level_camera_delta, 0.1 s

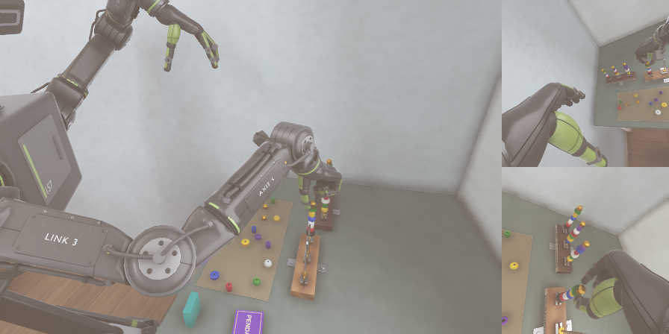R 135 400 571, 1 100 0, 72 -1 69, 11, tips 15 28 124, 15 65 126, 7 44 76, -10 40 68, -21 39 61. L -153 105 759, 0 100 0, -97 0 -24, 96, tips 15 12 123, 21 -106 124, 4 -106 125, -13 -107 122, -28 -104 102. Base. Camera 544, -2 47 88, 100 4 0

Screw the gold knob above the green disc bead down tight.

R500500500500500500508t500492502i500509501m499501509r500500500l500500500 L500500500
